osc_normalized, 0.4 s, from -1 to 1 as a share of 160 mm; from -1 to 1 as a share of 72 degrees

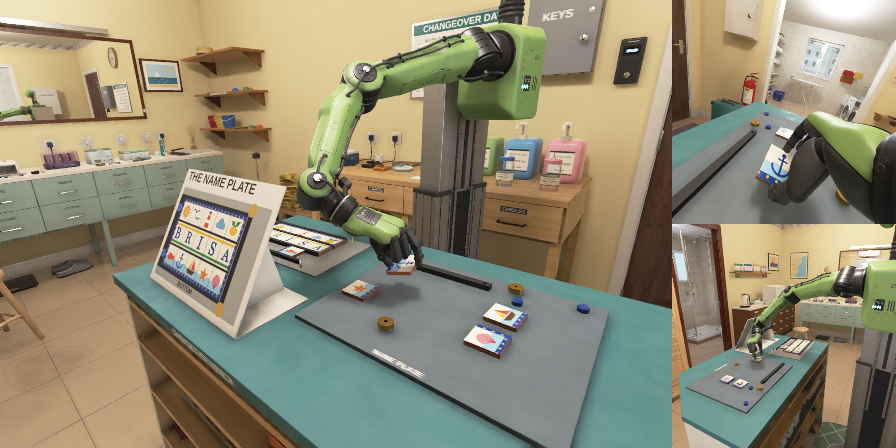R 248 -562 75, 12 42 -90, 92 29 26, 33, tips 15 14 124, 15 79 125, 6 45 63, -10 43 56. Base. Camera 716 -1001 367, -81 50 -32, 53 84 -3

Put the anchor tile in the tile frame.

[-0.705, -0.167, -0.040, -0.038, 0.055, 0.037, 0.62, 0.000, 0.000, 0.000, 0.000, 0.000, 0.000, 0.000, 0.000, 0.000, 0.000, 0.000, 0.000, 0.000, 0.000, 0.000]
